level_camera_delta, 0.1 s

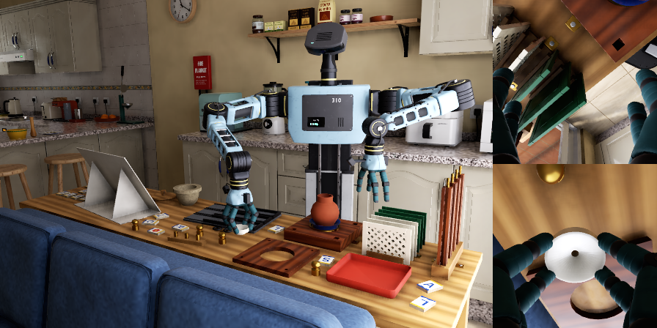R -33 486 1334, 0 100 -1, 81 1 58, 38, tips 19 -26 130, 19 28 131, -19 27 131, -19 -27 131. L 411 391 1370, 0 100 0, -17 0 99, 112, tips 19 64 131, 19 -64 131, -19 -64 132, -19 64 132. Base. Camera 556, -1 20 98, 100 2 0

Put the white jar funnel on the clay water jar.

R555461517501510499485t499523492i500463483m500463482r500536483 L500500500500500500499i500499500m500500500r500500500 B500500500
